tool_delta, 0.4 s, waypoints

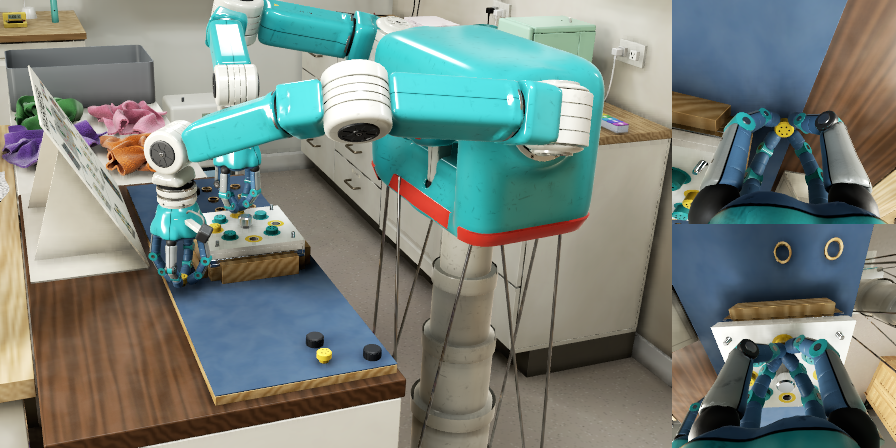R -155 567 1428, 0 100 0, 88 0 -47, 0, tips 0 -6 119, 11 0 122, 0 5 119, -11 0 121. L -226 617 1247, 1 100 1, -17 1 -99, 17, tips 0 15 122, 15 0 122, 0 -15 122, -15 0 122. Base. Camera 656, 1 39 92, 100 -3 0

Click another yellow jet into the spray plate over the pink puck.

R501499490500501500515t500491504i505500501m500510504r496500501 L507492461500500504483t500477485i468500476m500532477r532500477 B500500500
